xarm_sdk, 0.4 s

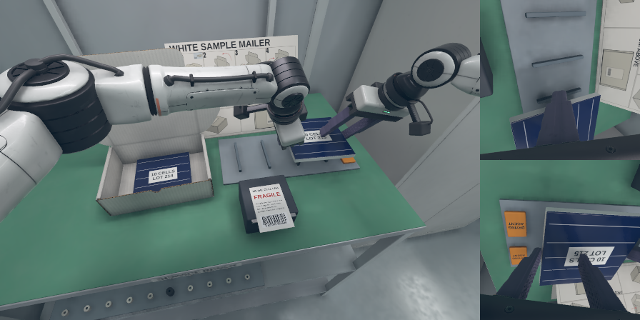R 604 -263 982, 37 27 -89, -13 96 24, 61. L 586 -116 972, 44 -17 -88, 88 25 40, 0. Base. Head 0 48. Camera 149 0 1374, 67 0 -74, 0 -100 0
right.set_servo_cartesian([604.1, -263.3, 981.7, 164.8, 23.3, -178.4])
right.set_gripper_position(404)
left.set_servo_cartesian([586.3, -116.4, 971.5, 155.7, 14.8, 98.9])
left.set_gripper_position(0)
base.move(0.0, 0.0, 0.0)
head.move(0.0, 47.9)

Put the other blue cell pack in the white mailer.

right.set_servo_cartesian([592.1, -168.0, 984.3, 163.3, 23.3, -176.7])
right.set_gripper_position(395)
left.set_servo_cartesian([569.1, -36.3, 974.3, 155.8, 12.9, 100.0])
